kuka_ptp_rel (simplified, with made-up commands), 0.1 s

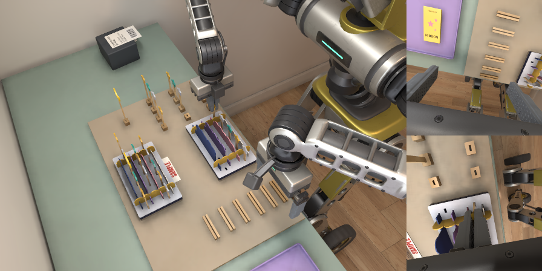R joints 110 47 -116 124 -85 73 -16, 353 -167 86, 0 0 -100, -100 0 0, 3. L joints 118 50 -102 109 -70 93 -124, 404 207 221, 0 0 -100, -2 -100 0, 110. Torso joints 379. Base. Camera 684 481 920, -24 -55 -80, -88 47 -6

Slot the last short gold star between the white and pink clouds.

R: GRIP(0.0)
